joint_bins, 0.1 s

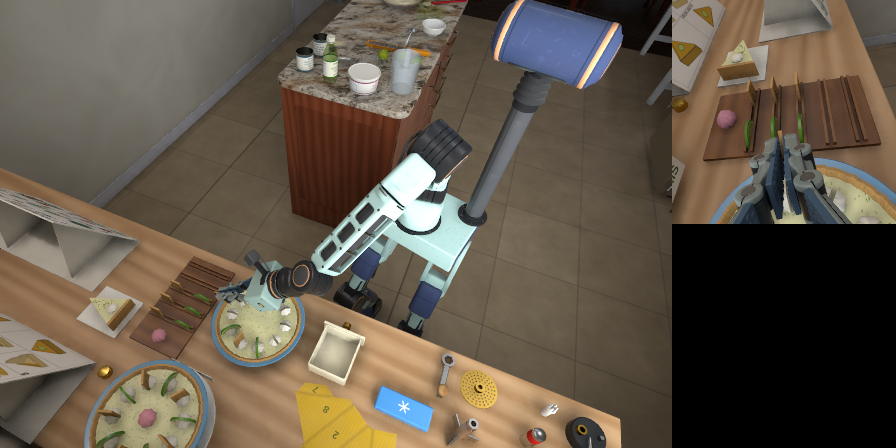R joints -23 32 -34 107 119 -33 113, 589 -236 124, 32 -73 -60, -92 -40 0, 3. Torso joints 301. Base. Camera 806 234 979, -51 -35 -78, -60 80 3

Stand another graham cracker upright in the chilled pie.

126 129 129 129 127 128 131 0 128 128 128 128
